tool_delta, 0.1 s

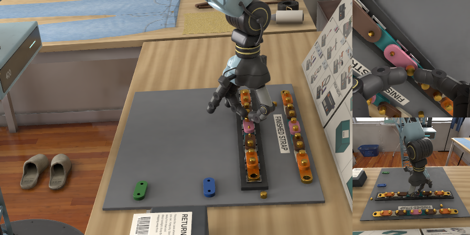R 124 703 1308, -3 100 3, -67 -4 74, 9, tips 0 -19 158, 30 104 173, 0 13 160, -30 95 176. Camera 1512, -4 47 88, 100 9 0

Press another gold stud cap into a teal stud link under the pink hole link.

R498501495500500501514t500493500i500511492m500509499r500516491
